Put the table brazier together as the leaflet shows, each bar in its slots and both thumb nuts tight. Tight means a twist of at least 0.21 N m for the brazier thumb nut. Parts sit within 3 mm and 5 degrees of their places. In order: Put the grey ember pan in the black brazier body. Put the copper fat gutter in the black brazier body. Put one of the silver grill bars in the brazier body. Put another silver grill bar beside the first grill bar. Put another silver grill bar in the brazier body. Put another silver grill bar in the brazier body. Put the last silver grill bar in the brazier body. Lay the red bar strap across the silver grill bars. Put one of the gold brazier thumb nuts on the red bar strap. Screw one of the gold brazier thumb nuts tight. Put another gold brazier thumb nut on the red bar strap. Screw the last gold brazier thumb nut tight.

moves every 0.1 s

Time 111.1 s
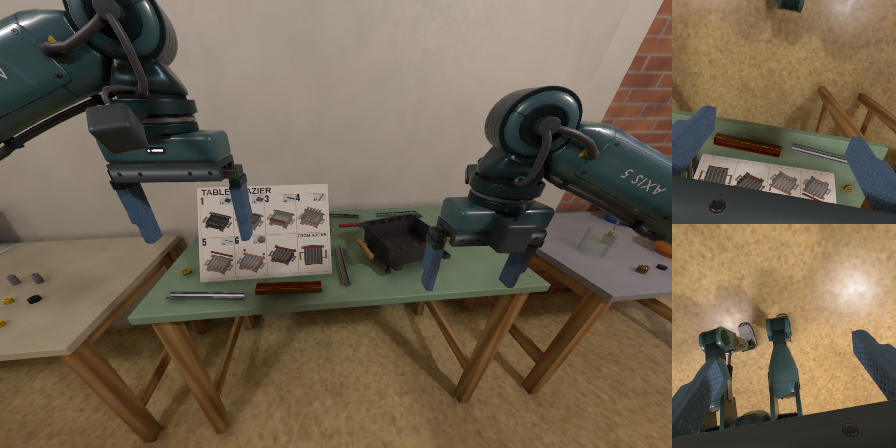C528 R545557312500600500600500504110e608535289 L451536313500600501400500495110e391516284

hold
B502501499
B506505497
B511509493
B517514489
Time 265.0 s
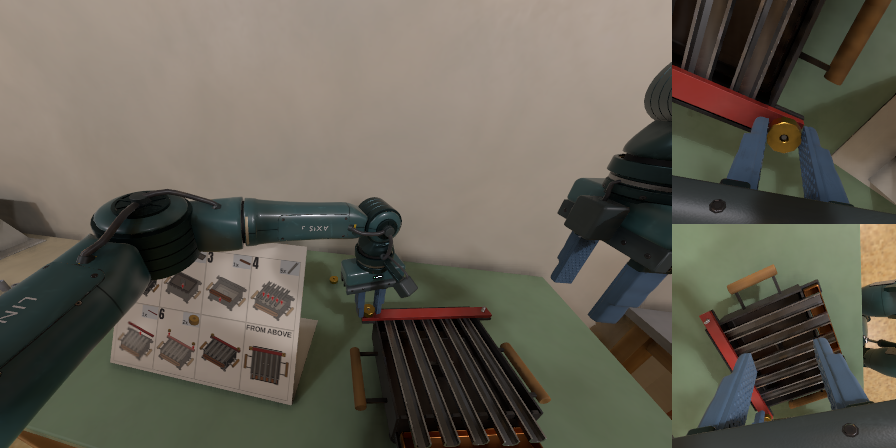C528 R570549298501600500485500401050e625526259 L513593332500600501403500477031e443531306

hold
hold
L500500500500498500500
L500500500500489500500
L500500500500479500500
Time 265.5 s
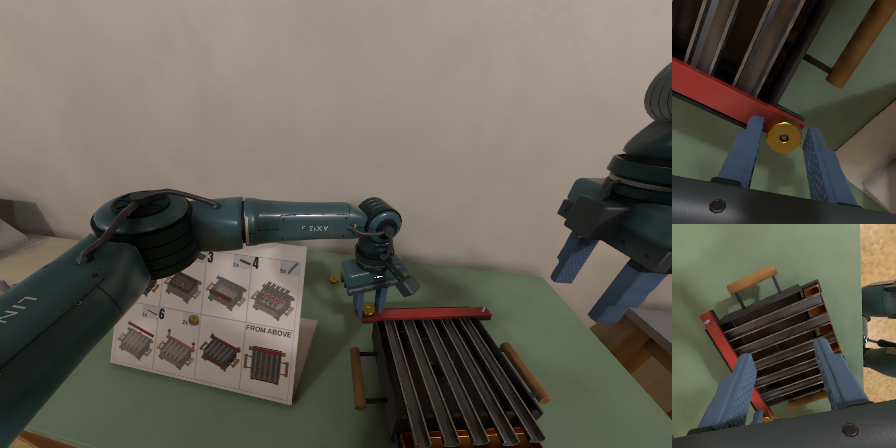C528 R570549298501600500485500401050e625526259 L513594332500600501406500467035e443531306

L500500500500474500500
L500500500500475500500
L500500500500485500500
L500500500500495500500
hold
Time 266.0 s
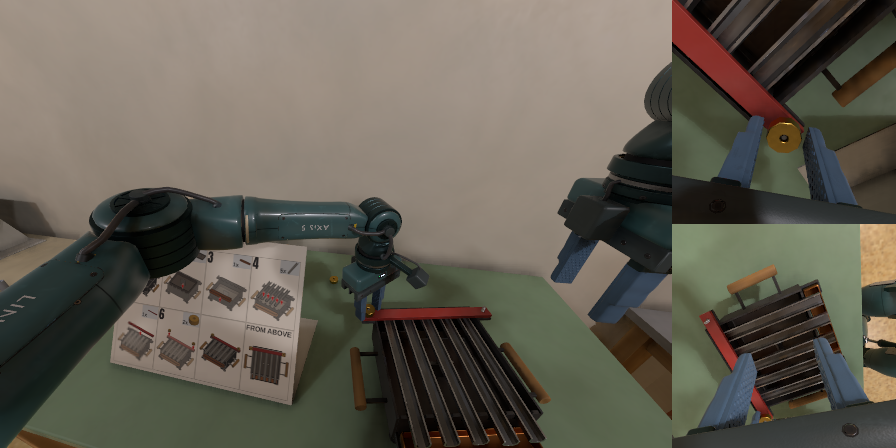C528 R570549298501600500485500401050e625526259 L513593332500600500419500441035e443530305

L500500500500500500465
hold
hold
hold
L500500500500501500500
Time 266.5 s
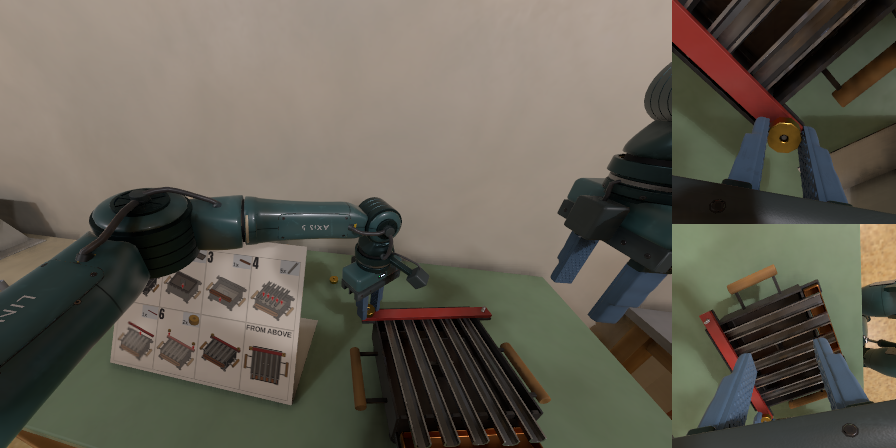C528 R570549298501600500485500401050e625526259 L513593332500600500419500441026e443530305

L500500500500504500500
L500500500500507500500
L500500500500508500500
L500500500500508500500
L500500500500506500500
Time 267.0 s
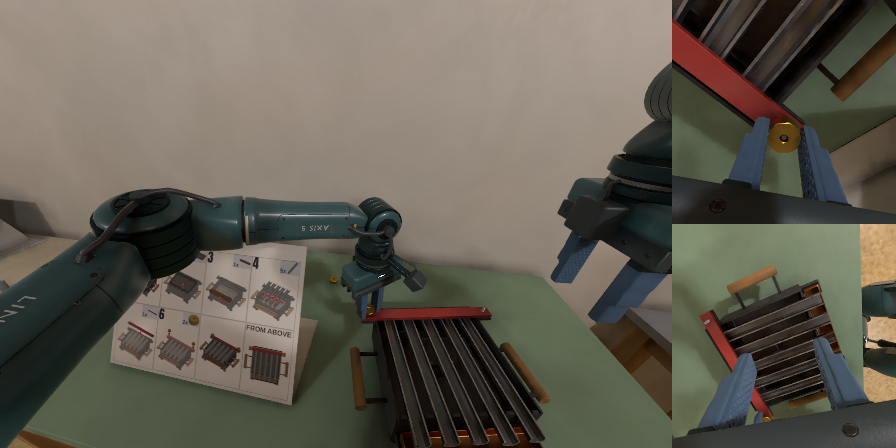C528 R570549298501600500485500401050e625526259 L513593332500600501413500451025e443530306

hold
hold
L500500500500502500517
hold
L500500500500501500500
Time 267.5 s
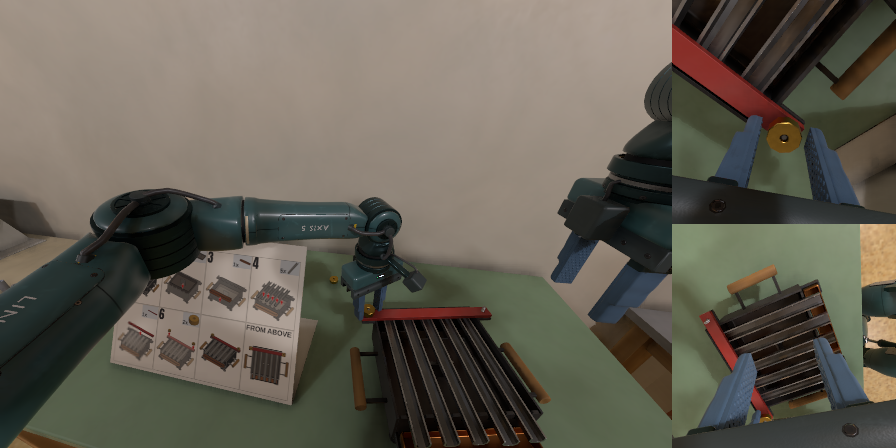C528 R570549298501600500485500401050e625526259 L513593332500600501412500452042e443530306

hold
L500495500
L500488500
L497477499500500500508
L491465497
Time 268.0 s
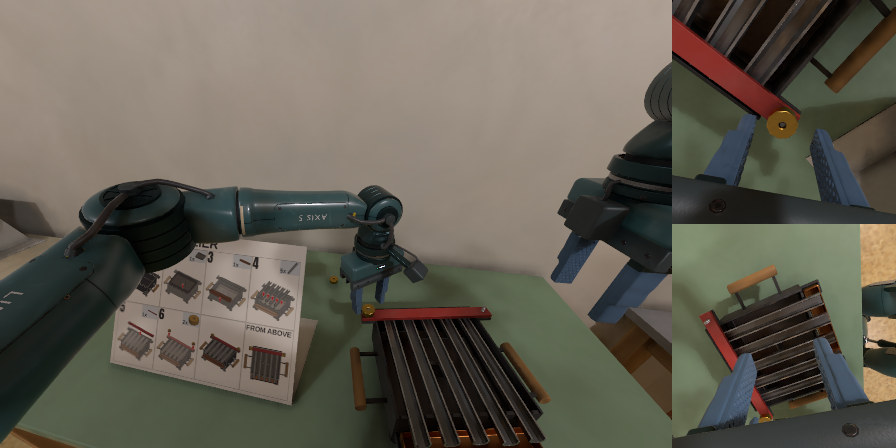C528 R570549298501600500485500401050e625526259 L512586331500600501412500452050e443528305

L480461492
L468464487
L459470483e457480491
L453476481e452483488
L452480481499496500500e451487485
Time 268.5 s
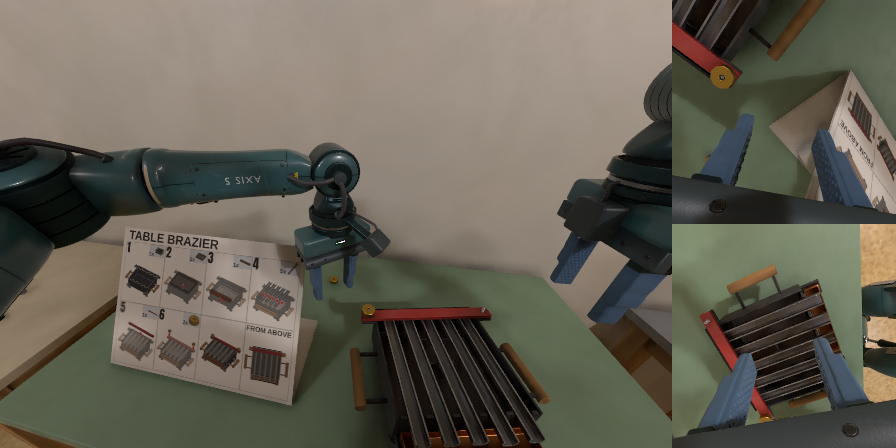C528 R570550298501600500485500401050e625526259 L492570323501600501412501452050e423518301

L452483481499490500500
L455485482499485501500
L460486483499482501500
L464488485499481500500
L466489486499481500500
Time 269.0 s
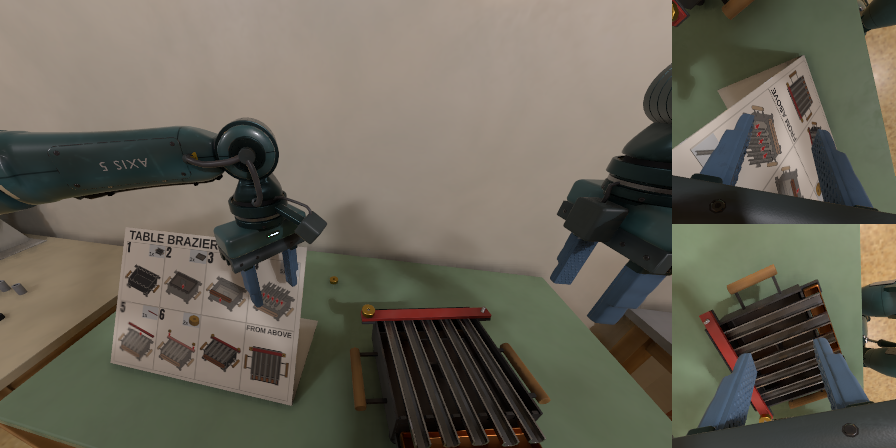C528 R570550298501600500485500401050e625526259 L470562314501600500430501428050e401514291

L467489487500481501500
L468489488500481501500e474494476
L468489487499481500500
L467488486499481500500
L463487486500481501500
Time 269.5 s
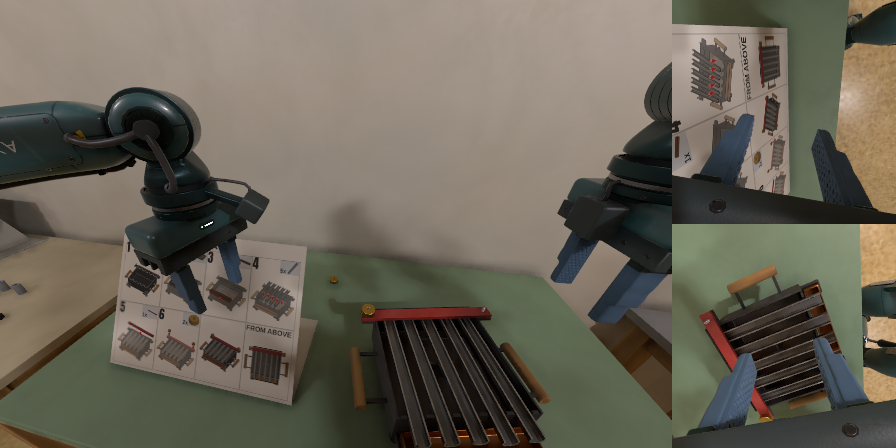C528 R570549298501600500485500401050e625526259 L452556307501600500460501408050e386512278

L459486484500481501500
L455485482499485500500
L452484480499493500500e472511461
L450484480e475513460
L450486480500500501500e478517462
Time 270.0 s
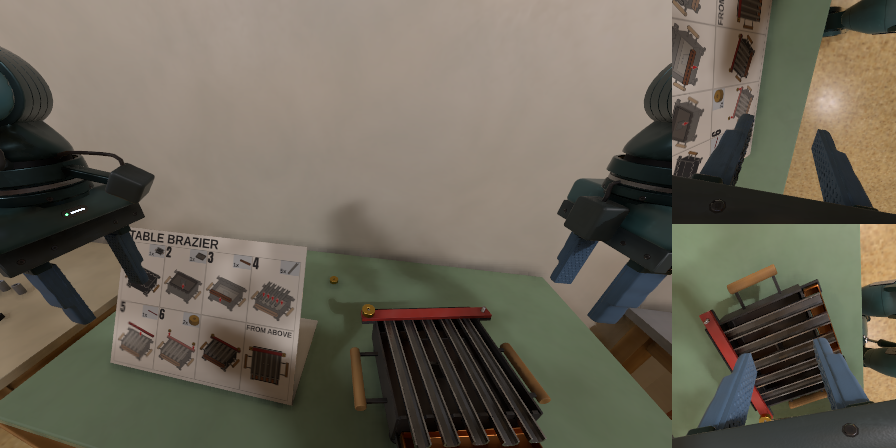C528 R570550298501600500485500401050e625526259 L427548297501600501477501403050e371518258

L456492482e483518467
L467502487
L480506492
L491503497
hold
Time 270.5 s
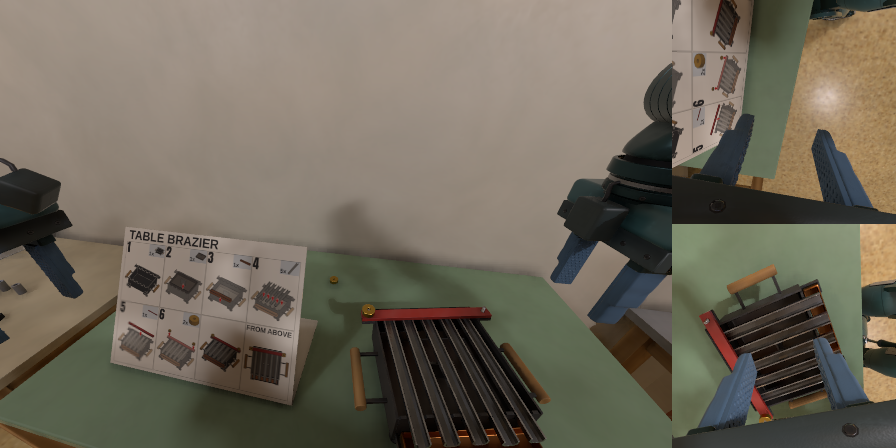C528 R570550298501600500485500401050e625526259 L415548292501600501477501403050e365525246

L500500500
hold
B500501500
B501504498
B503508496
B504513493
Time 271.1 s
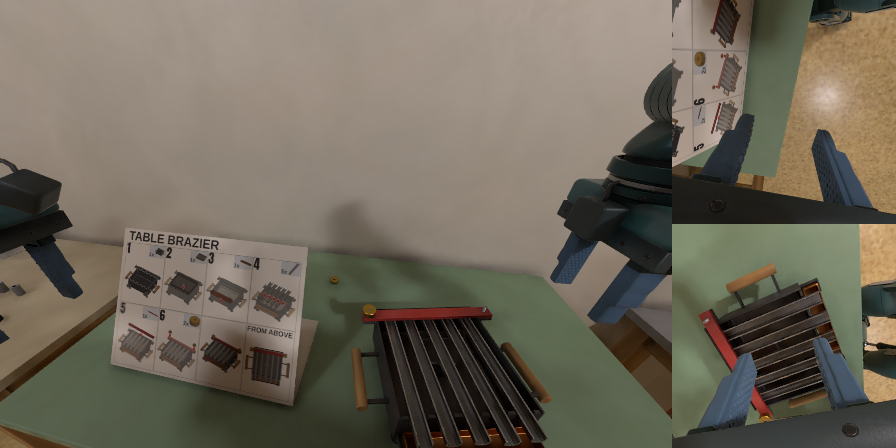C528 R570550298501600500485500401050e624526259 L415548291500600501477501403050e364525246

B505518491
B506522489
B507525488
B508528486
B509531484
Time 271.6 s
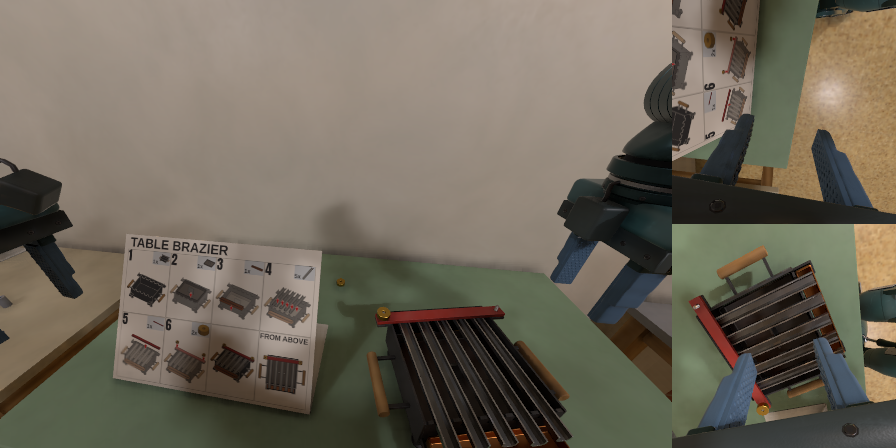C528 R570550298501600500485500401050e625526259 L415548292500600500477501403050e365525246

B510533483
B511535482
B511537481
B511538481
B511538481
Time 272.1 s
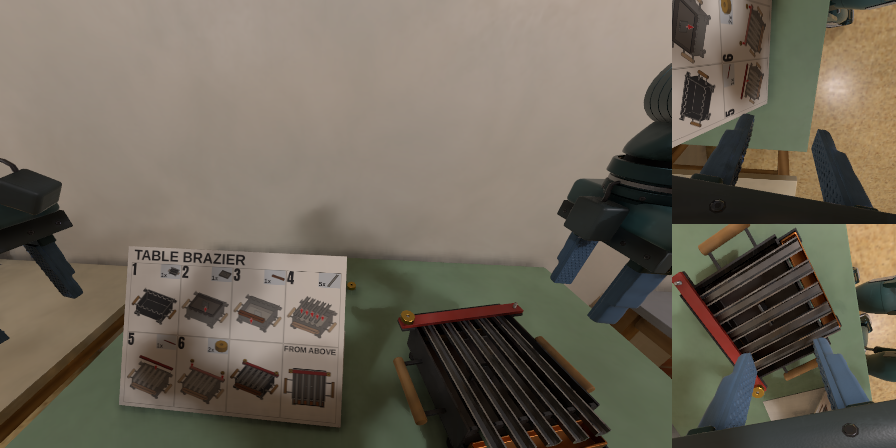C528 R570550298501600500485500401050e625526259 L415548292500600500477500403050e365525246

B511537481
B511536482
B511535482
B510533483
B509531484
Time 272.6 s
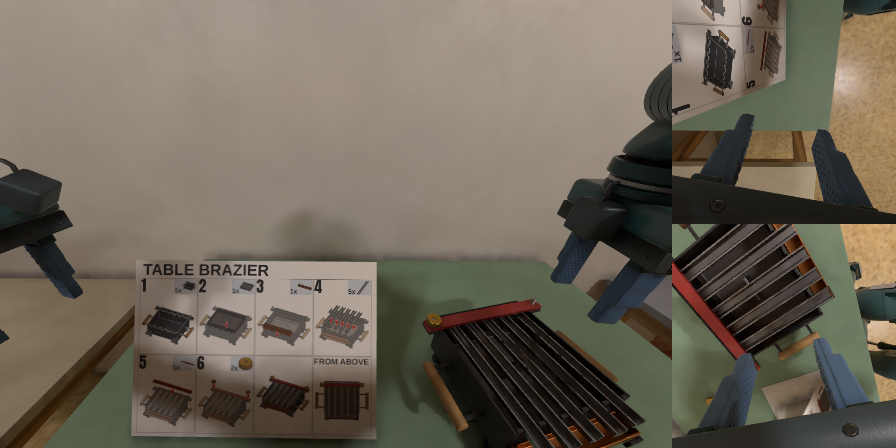C528 R570550298501600500485500401050e625526259 L415548291500600500477500403050e365525246

B508528486
B507525488
B506521490
B505517491
B504513493
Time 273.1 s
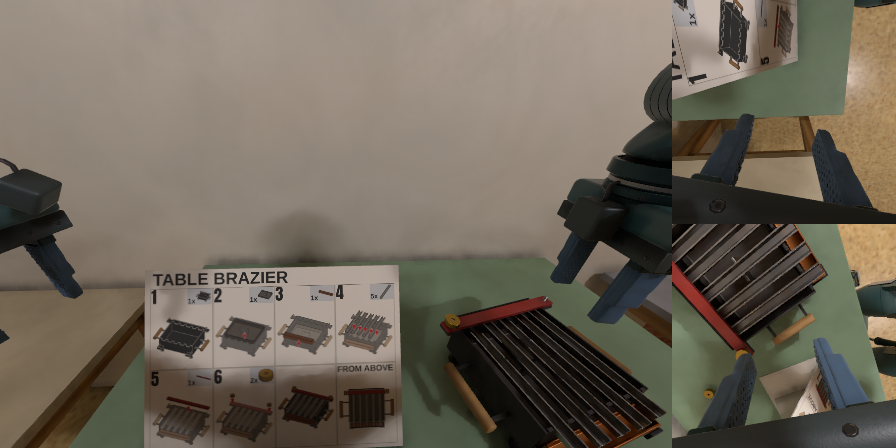C528 R570550298501600500485500401050e625526259 L415548292500600500477501403050e365525246

B503509495
hold
hold
hold
hold
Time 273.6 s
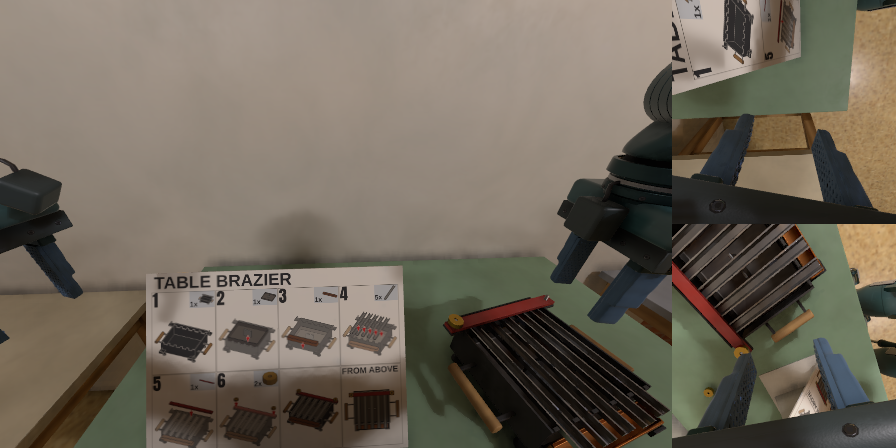C528 R570550298501600500485500401050e625526259 L415548292500600500477501403050e364525246

hold
R498489503500501500500
R495481508500502500500
R486490522500503500500
R479506534500503500500
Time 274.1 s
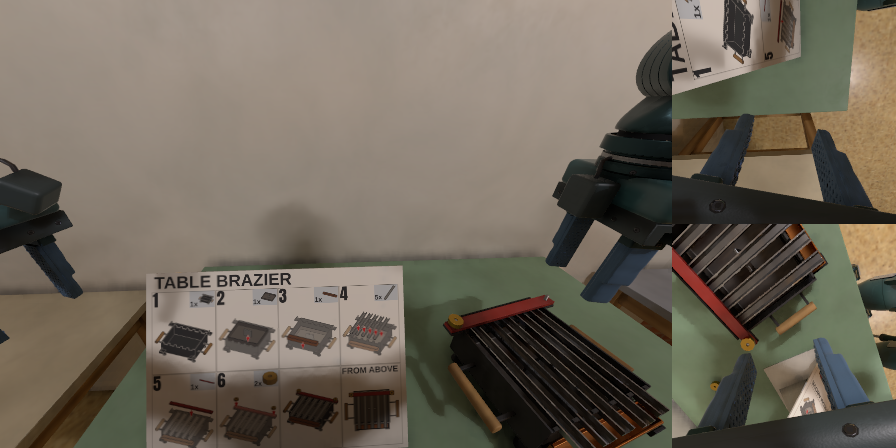C528 R567545303501600500482500402050e622522264 L415548292500600501477501403050e365525246

R477521539500504500500e484492527
R477528539500505500500e484495526
R478531537501505500500e483498526
R478533537501506501500e482501526
R478533537501506501500
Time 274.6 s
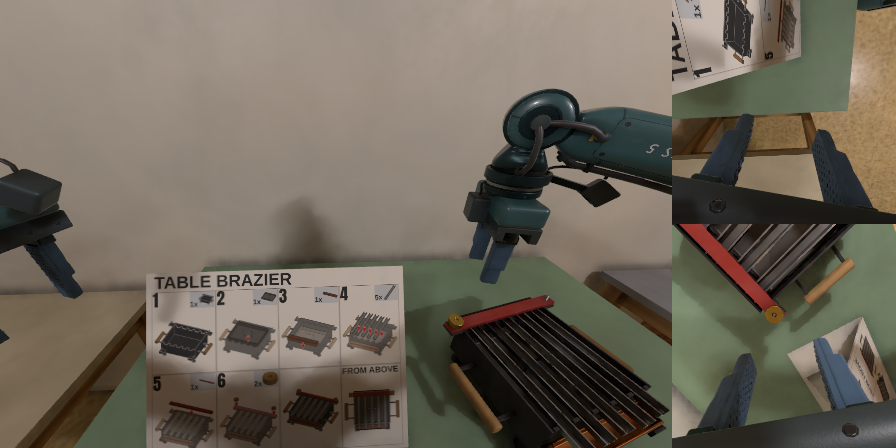C528 R555559323501600499474500404050e612519279 L415548292500600501477501403050e365525246

R478533537500506500500
R477533537500506500500
R477533537501506501500
R478533537501506501500
R478533537501506501500
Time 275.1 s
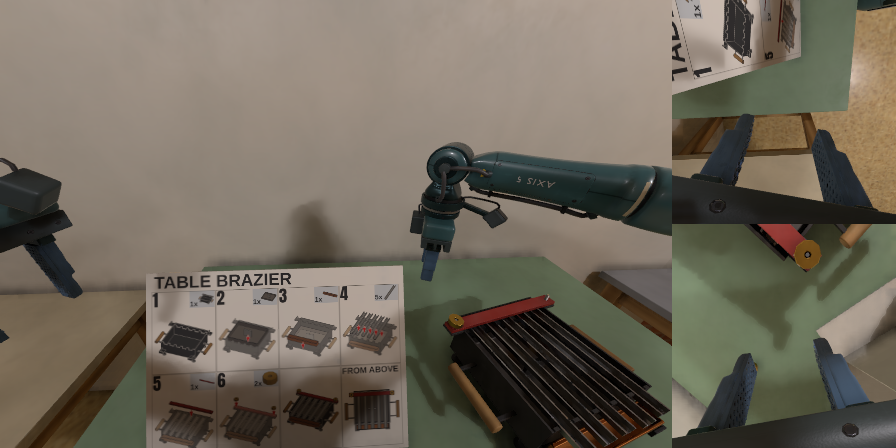C528 R543576343501600499463499407050e599524294 L415548292500600501477501403050e365525246

R477533537501506500500
R478533537501506500500
R478533536501506500500
R479534536501505500500
R479535534501504501500
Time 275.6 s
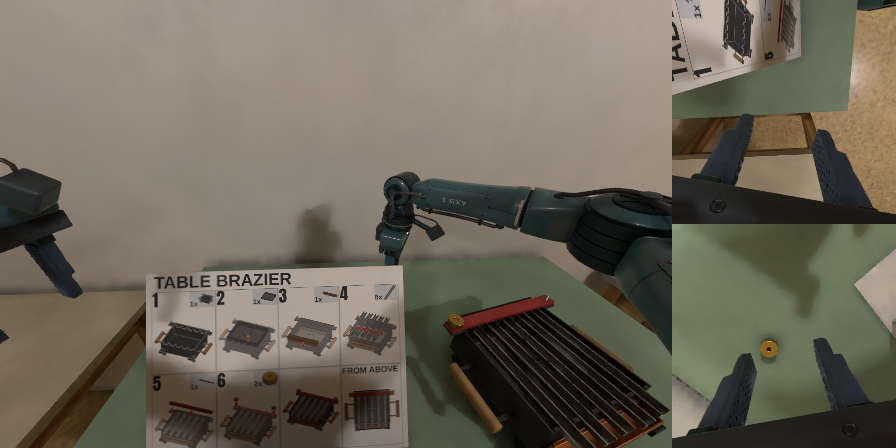C528 R532594363501600499453500412050e580532307 L415548291500600501477501403050e365525246

R481535531501504501500
R486531524501504500500
R491526515
R497515507
hold
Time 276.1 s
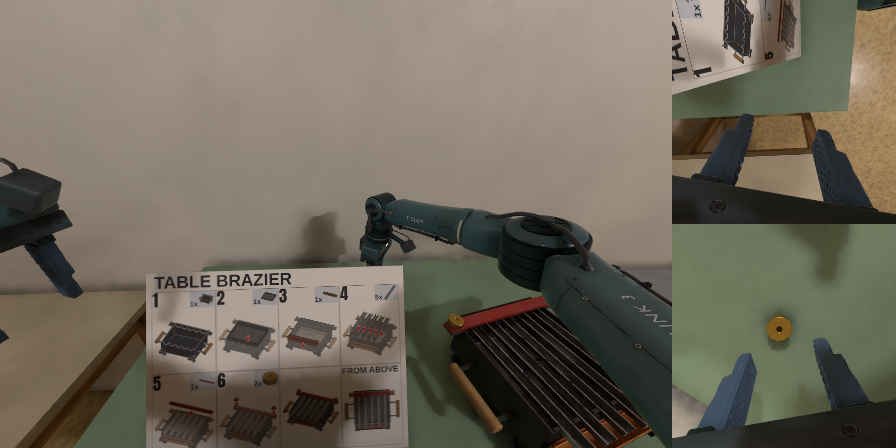C528 R526608373501600499449500414050e565542311 L415548291500600500477501403050e365525246

R500500501
hold
R500502500
R503511500
R506522500500501500500
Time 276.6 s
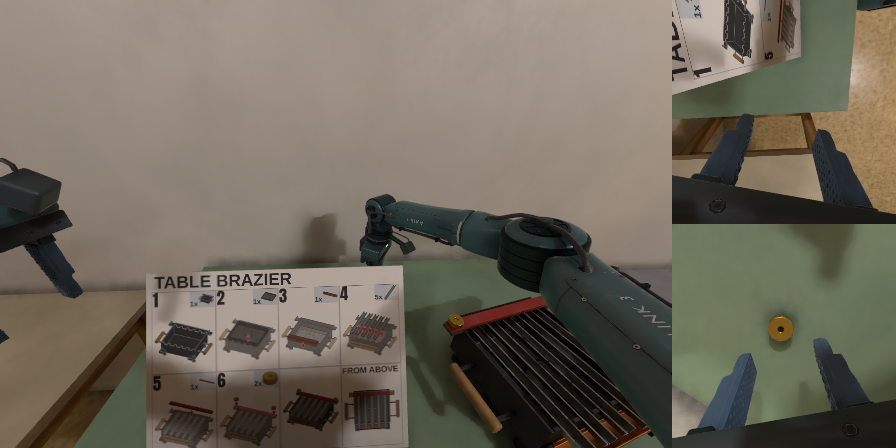C528 R526610373501600500449501414050e565543311 L415548292500600500477501403050e365525246

R505528500
R502527500
R500522500
R499516500500500501500
R499508500
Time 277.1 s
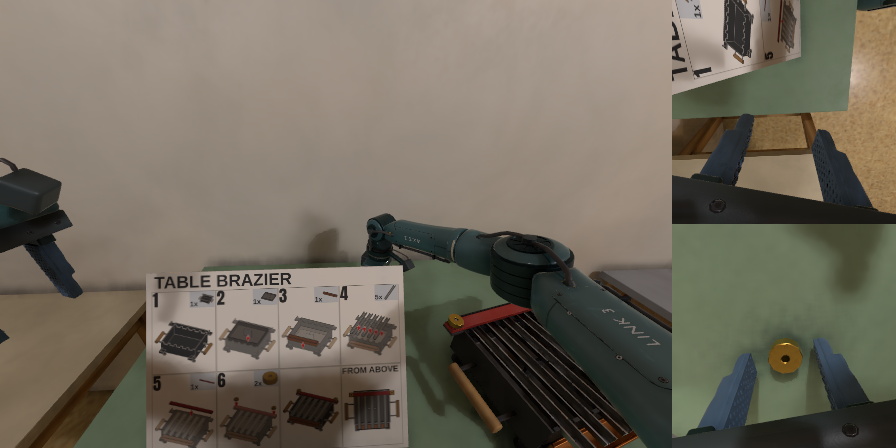C528 R527623373501600500448500414050e564550311 L415548291500600500477501403050e365525246

hold
R500500500
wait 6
R500500500500500500460
R500500500500500500460
R500500500500500500460
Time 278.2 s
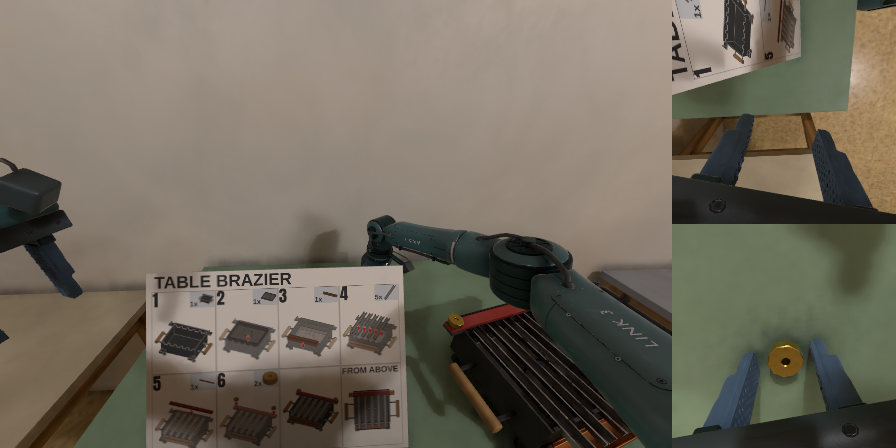C528 R527623373500600500448500414039e564550311 L415548291500600500477501403050e365525246

R500500500500500500461
hold
hold
R500496500
R500489500
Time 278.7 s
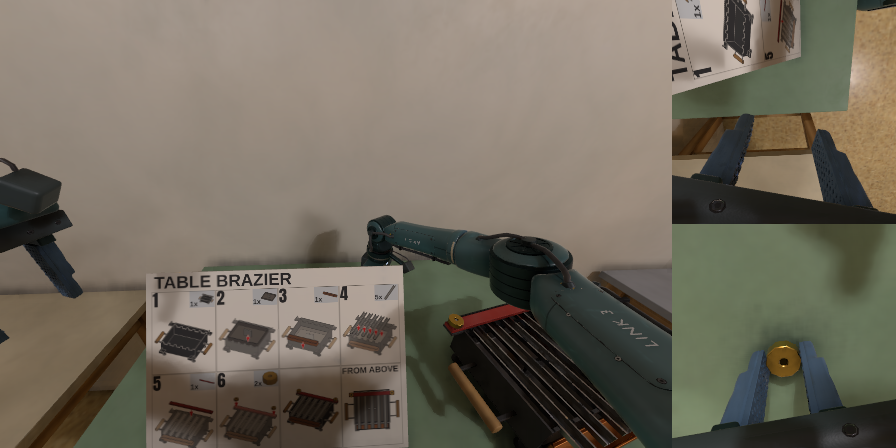C528 R527623373500600500448500414027e564550311 L415548291500600500477501403050e365525246

R504477499500503500500
R510466497500507499500e516477498
R521461493500511499500e526472495
R532464489499514500500
R541470486499517500500
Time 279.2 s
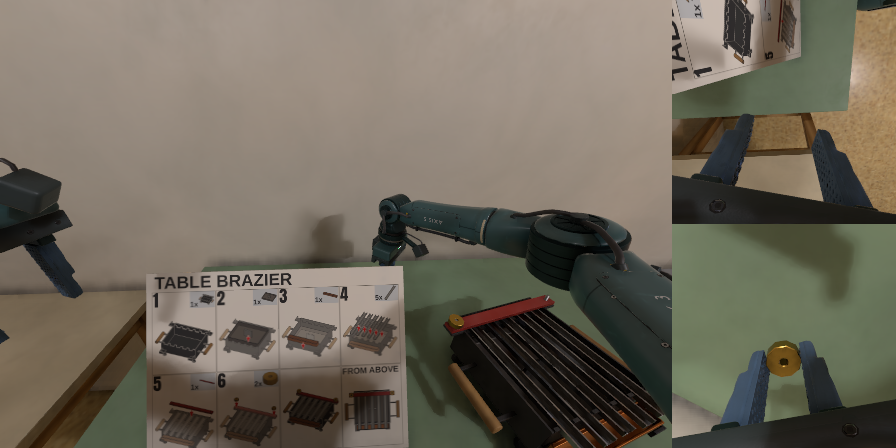C528 R536607370501600500436501423027e576539309 L415548292500600501477501403050e365525246

R545476485500518500500
R547479484500519499500
R547482484499519499500
R547483484499518500500
R548483484500518500500
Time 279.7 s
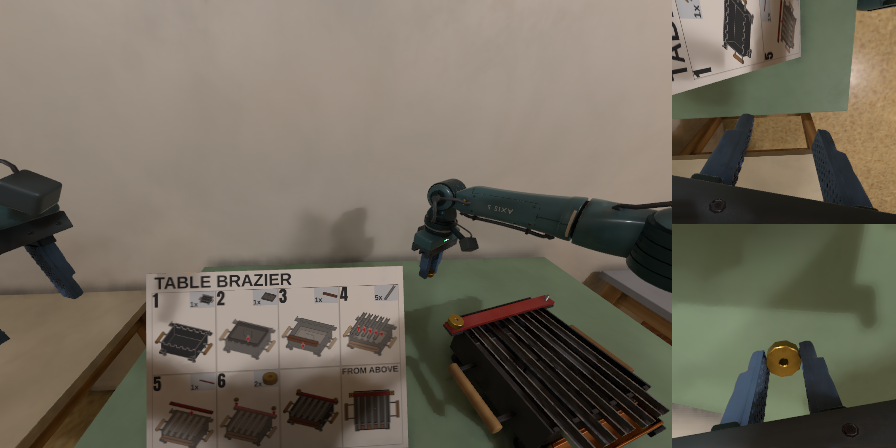C528 R560596361501600499414501450027e597532298 L415548291500600500477501403050e365525246

R549482484500517500500
R549482483500516499500
R549481483500512499500
R549482483500507500500e523494473
R549482483499503500500
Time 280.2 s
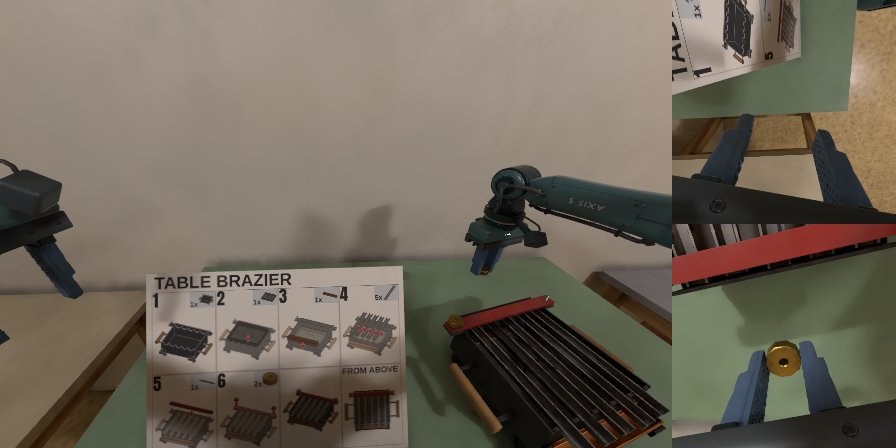C528 R587586352501600500404501473027e613530282 L415548292500600500477501403050e365525246

R549482483
R550483483
R550485483
R544491485
R533501489
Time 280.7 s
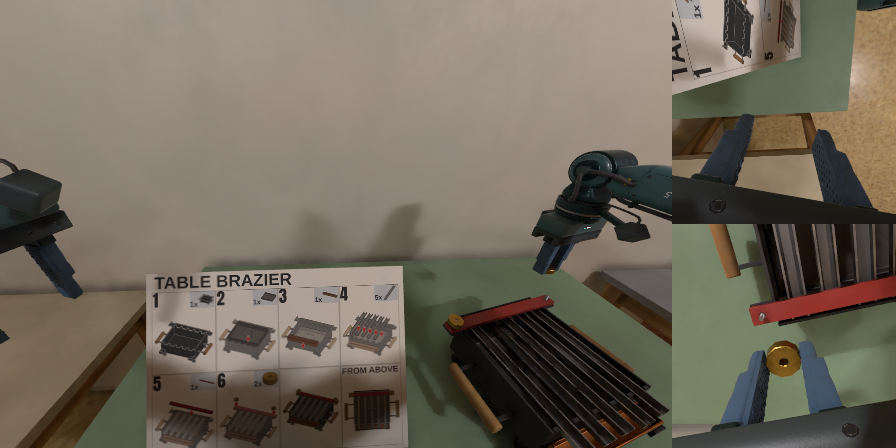C528 R613578343501600499404500474027e621531270 L415548292500600500477501403050e365525246

R519505493
R508504497
hold
hold
hold
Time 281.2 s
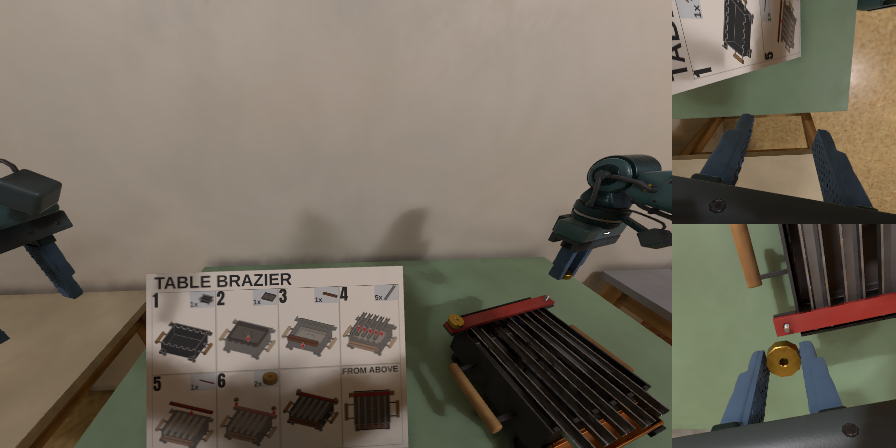C528 R618579341501600499404501473027e623532267 L415548291500600500477501403050e365525246

R499512500501501500500
R498524500
R498527500501501501500
R499524500
R500518500
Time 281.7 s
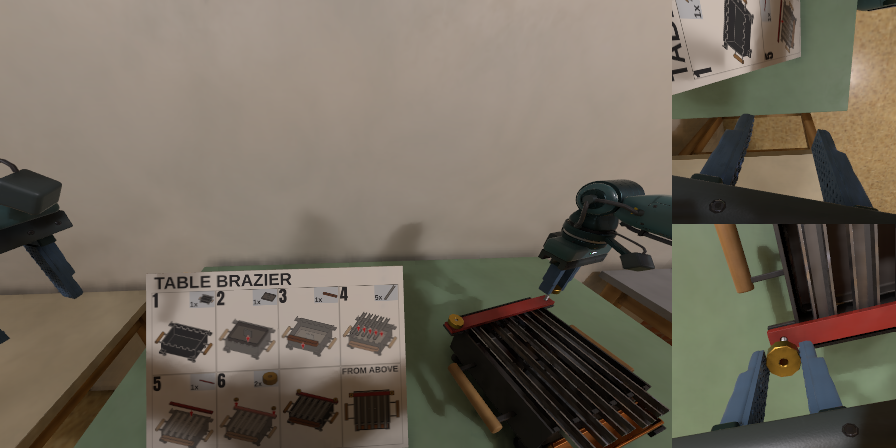C528 R617591341501600500403501475027e623535266 L415548292500600500477501403050e365525246

R500512500
R499509500
R500509501
R500506501
hold
R500501501
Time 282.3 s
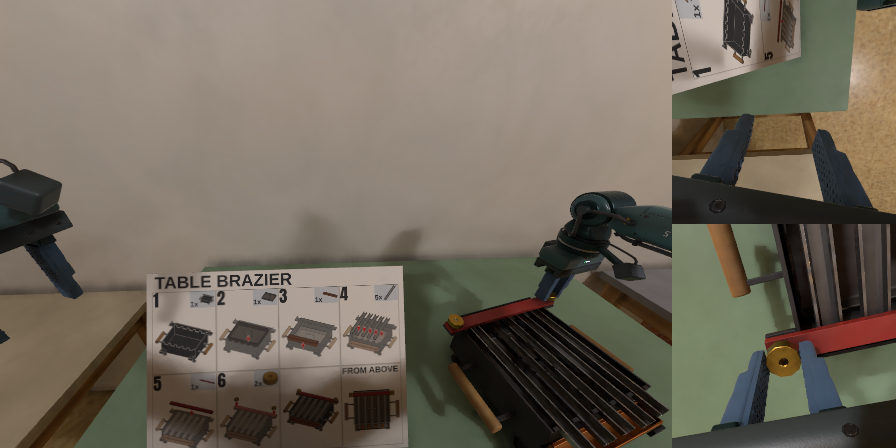C528 R617595341500600500403500475027e623536267 L415548292500600501477501403050e365525246

hold
R500500500500500500500
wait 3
R500501501501522500500
R500501501501545500500
R500501501500554501500
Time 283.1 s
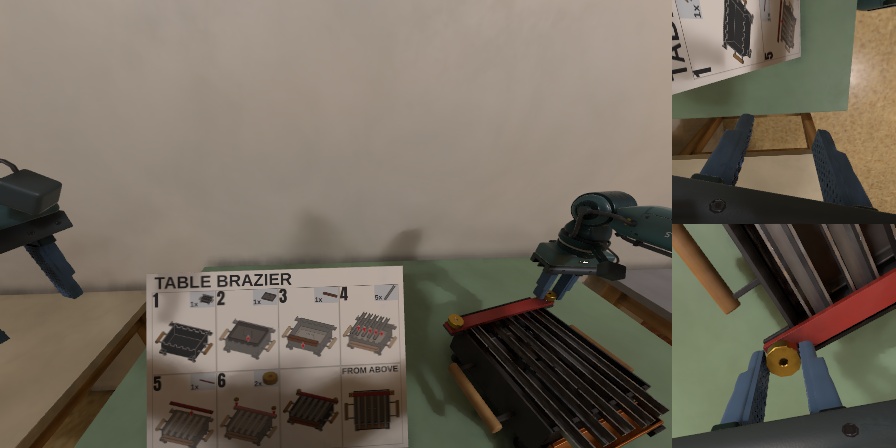C528 R617595341501600501401500517027e624536266 L415548292500600501477501403050e365525246

R500501501500554501500
R500501502500554501500
R500501502500554501500e499496501
R500501502500554501500
R500501502501554501500
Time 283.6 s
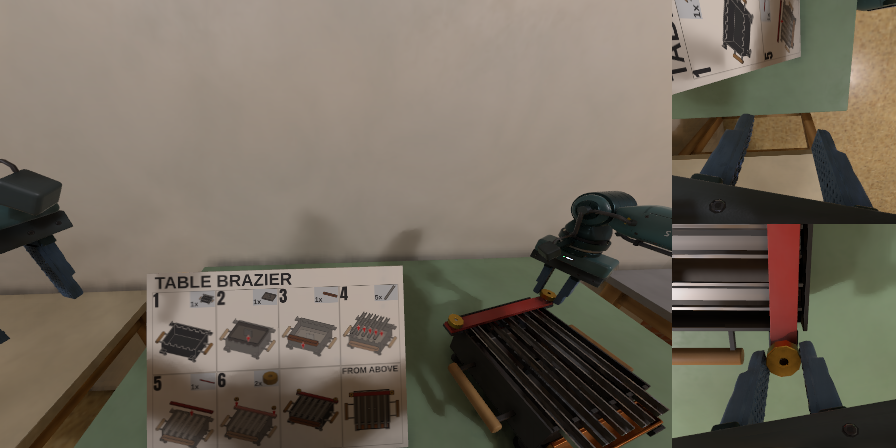C528 R618595341500600500462500592027e623536267 L415548292500600501477501403050e365525246

R500501502501554500500
R500501502500554500500
R500501502501554501500
R500501503501554501500
R500501503501554501500e499496502
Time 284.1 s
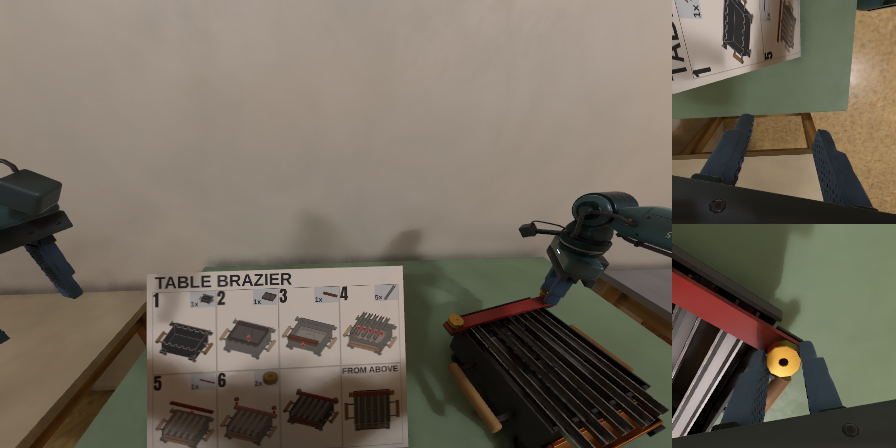C528 R618595340500600500558500582027e624537266 L415548292500600501477501403050e365525246

R500501503500547500514
R500501503501510500508
R500501503501470500500
R500500500500451500500
R500499500500448500500
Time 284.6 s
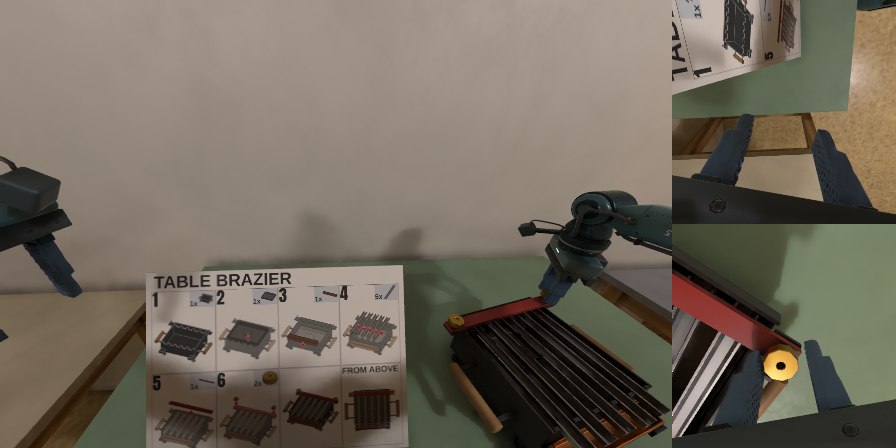C528 R617595341500600500538500592035e623536267 L415548292500600501477501403050e365525246

R500500500500448499500
R500500500501448499500
R500500499501448500500
R500500500500447500500e500498499
R500501500500447499500
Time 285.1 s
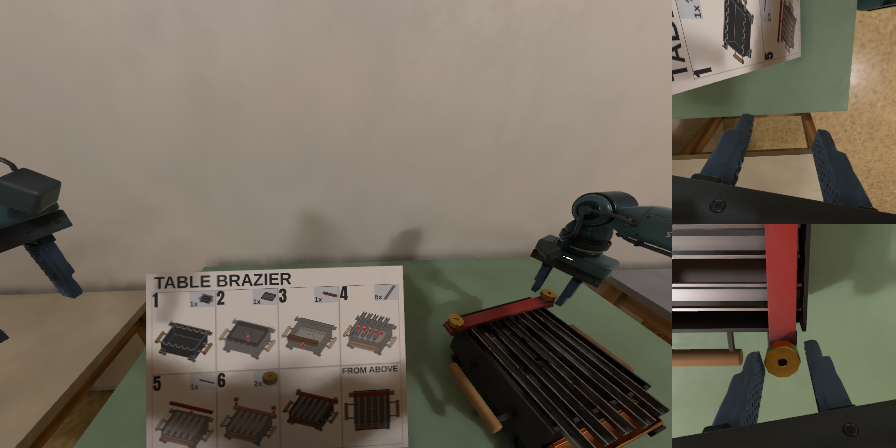C528 R617595341500600501445500583035e624537266 L415548292500600501477501403050e365525246

R499500501500448499500
R500500500500448500500
R500500500500447500500
R500500500501448499500
R500500500501448499500e500497500
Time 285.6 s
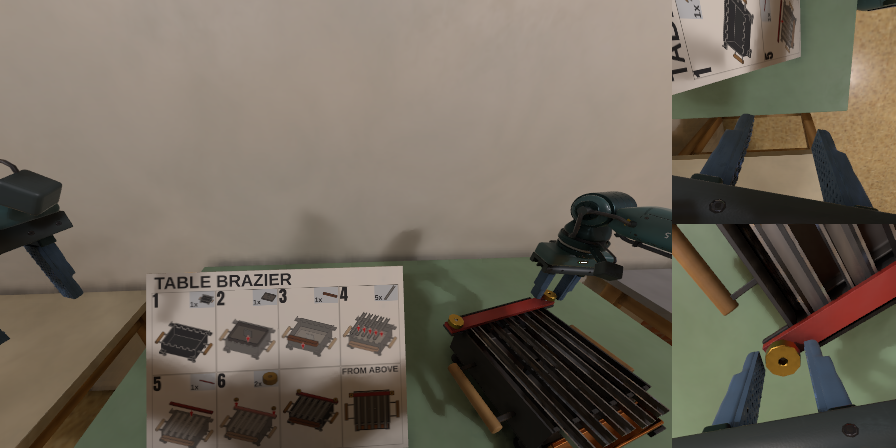C528 R617595341500600501400500501035e624537266 L415548291500600500477501403050e365525246

R500500500500448500500
R500500500500448500500
R500500500500447499500
R500500500500447499500
R500500500500448500500
